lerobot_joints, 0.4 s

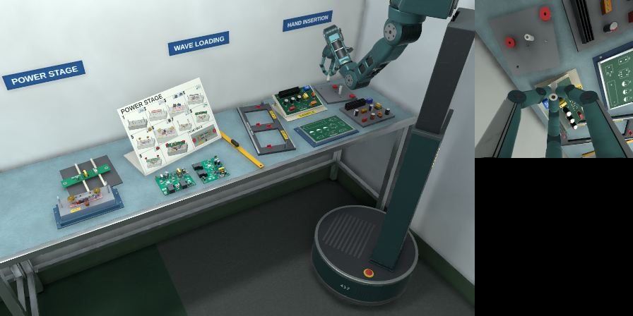R joints 35 27 97 -30 -96 -140, 434 -311 178, 0 0 -100, -9 100 0, 8, tips 0 -13 152, 11 6 152, -11 6 152. Torso joints 741. Base. Camera -194 1555 1145, 42 -66 -62, -85 -53 -1
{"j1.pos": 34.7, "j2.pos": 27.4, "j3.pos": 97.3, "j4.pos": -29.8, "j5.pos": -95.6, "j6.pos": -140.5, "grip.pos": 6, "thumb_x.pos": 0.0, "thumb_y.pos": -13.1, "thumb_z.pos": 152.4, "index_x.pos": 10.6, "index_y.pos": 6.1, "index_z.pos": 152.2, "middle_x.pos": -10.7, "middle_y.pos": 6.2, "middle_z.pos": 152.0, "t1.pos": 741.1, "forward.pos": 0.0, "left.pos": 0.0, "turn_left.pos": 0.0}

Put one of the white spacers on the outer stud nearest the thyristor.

{"j1.pos": 34.5, "j2.pos": 27.4, "j3.pos": 97.4, "j4.pos": -30.0, "j5.pos": -95.8, "j6.pos": -140.5, "grip.pos": 0, "thumb_x.pos": 0.0, "thumb_y.pos": -4.3, "thumb_z.pos": 148.5, "index_x.pos": -0.6, "index_y.pos": -0.4, "index_z.pos": 145.8, "middle_x.pos": -0.9, "middle_y.pos": 0.3, "middle_z.pos": 146.7, "t1.pos": 741.2, "forward.pos": -1.1, "left.pos": 0.0, "turn_left.pos": 1.3}
